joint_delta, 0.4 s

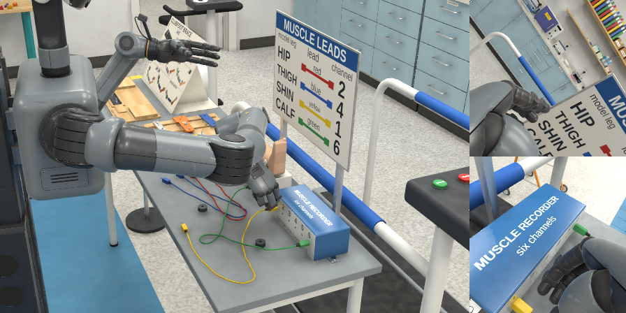R joints 77 36 -79 92 -123 86 -29, 544 8 88, 21 38 -90, 36 -89 -29, 22, tips 17 28 124, 25 66 125, 6 66 124, -13 40 67. L joints -14 24 47 132 -98 63 -111, 441 331 390, 60 -80 -2, -78 -59 21, 96, tips 17 13 122, 29 -106 123, 6 -107 125, -18 -107 121. Torso joints 656. Base. Camera 110 -1360 941, 22 86 -46, 97 -24 0

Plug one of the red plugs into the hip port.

R536515472585437481466506t500498500i500502500m500502500r500500500 B500500500
